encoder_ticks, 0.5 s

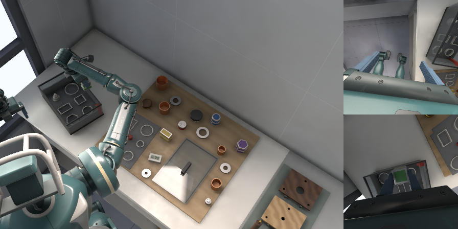R joints 92 54 -79 85 76 -109 118, 511 -387 979, 0 -26 -97, -100 1 -1, 36. L joints 108 4 -91 74 -73 95 -109, 463 -41 1027, 0 0 -100, 0 -100 0, 110. Torso joints 332. Base. Camera -497 -93 2386, 40 -31 -86, -58 -81 3
3091,2661,1148,3013,2915,803,3386,36,3275,2099,1015,2895,1217,3133,804,110,332,0,0,2048

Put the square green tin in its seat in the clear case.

3073,2571,1116,2936,2898,858,3380,33,3277,2099,1016,2894,1219,3134,803,110,331,0,0,2048
